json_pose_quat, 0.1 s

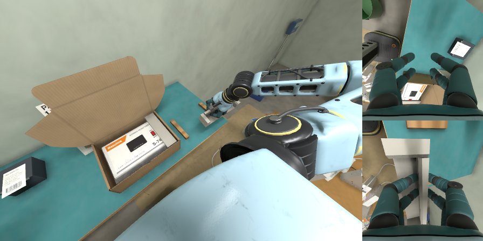R 322 -417 181, 38 -2 -93, 93 -5 38, 10, tips 19 -14 130, 19 12 130, -19 12 130, -19 -14 130. L 329 424 302, 17 0 -98, 93 34 16, 30, tips 19 23 131, 19 -23 131, -19 -23 131, -19 24 131. Base. Head -38 54. Camera 106 -45 641, 46 -37 -81, -62 -78 0
{"right": {"position": [0.322, -0.417, 0.181], "rotation": [0.139, 0.713, 0.675, 0.132], "gripper": 0.010, "thumb": [0.019, -0.014, 0.130], "index": [0.019, 0.012, 0.130], "middle": [-0.019, 0.012, 0.130], "ring": [-0.019, -0.014, 0.130]}, "left": {"position": [0.329, 0.424, 0.302], "rotation": [0.071, 0.572, 0.815, 0.051], "gripper": 0.030, "thumb": [0.019, 0.023, 0.131], "index": [0.019, -0.023, 0.131], "middle": [-0.019, -0.023, 0.131], "ring": [-0.019, 0.024, 0.131]}, "base": [0.000, 0.000, 0.000], "head": [-0.670, 0.942]}

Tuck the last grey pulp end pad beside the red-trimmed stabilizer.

{"right": {"position": [0.322, -0.417, 0.182], "gripper": 0.000, "thumb": [0.019, 0.001, 0.123], "index": [0.019, -0.008, 0.121], "middle": [-0.019, -0.006, 0.121], "ring": [-0.019, 0.008, 0.119]}, "left": {"position": [0.330, 0.425, 0.301], "rotation": [0.070, 0.572, 0.815, 0.052], "index": [0.019, -0.023, 0.130]}, "base": [-0.038, 0.016, -0.004]}
